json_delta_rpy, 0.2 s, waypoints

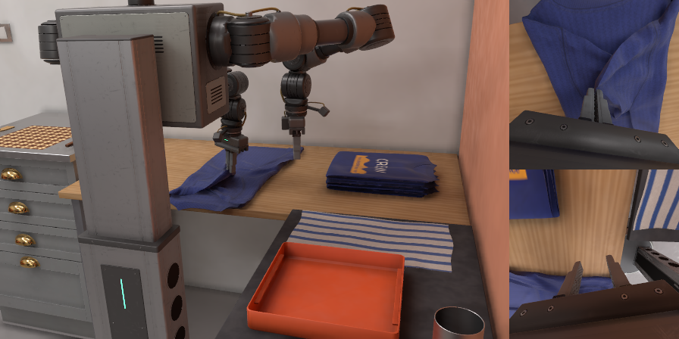R 390 -290 161, 1 0 -100, -97 -26 -1, 44. L 428 -55 79, 3 8 -100, 41 91 8, 3. Base. Camera -1057 -637 628, 90 30 -33, 31 -95 -4

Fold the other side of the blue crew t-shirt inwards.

{"right": {"position": {"x": 0.1, "y": 0.2, "z": 0.4}}, "left": {"position": {"x": -0.1, "y": -3.3, "z": -4.2}, "rotation": {"roll": 0.5, "pitch": 0.0, "yaw": 0.0}, "grip": 0.00}, "base": {"forward": 0.1, "left": 0.0, "turn_left": 0.0}}
